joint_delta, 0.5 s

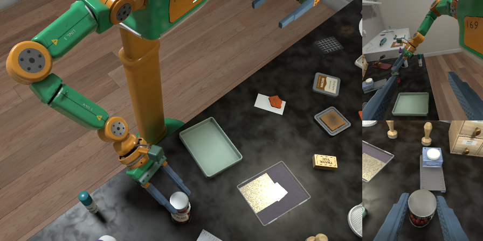R joints 169 86 148 111 -6 -15 -85, 401 -337 113, 74 7 -66, 10 -99 0, 43. L joints 34 56 -17 98 -42 90 -67, 302 104 328, -19 -95 -23, -98 20 -2, 80. Torso joints 853. Camera 567 -512 843, -36 40 -85, 74 67 0

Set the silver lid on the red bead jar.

R517496478500413501584488 L498502502503501499501500
